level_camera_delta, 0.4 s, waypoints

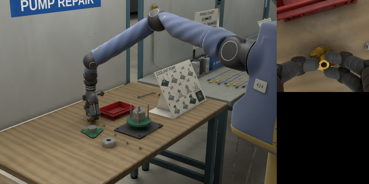R -266 862 2049, -1 100 0, 52 0 -85, 7, tips 0 -18 158, 15 12 160, -15 13 160. Base. Camera 883, 0 32 95, 100 -1 0

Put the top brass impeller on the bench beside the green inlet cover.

R501498501500500500493t500503498i500498499m500497498 B500500500
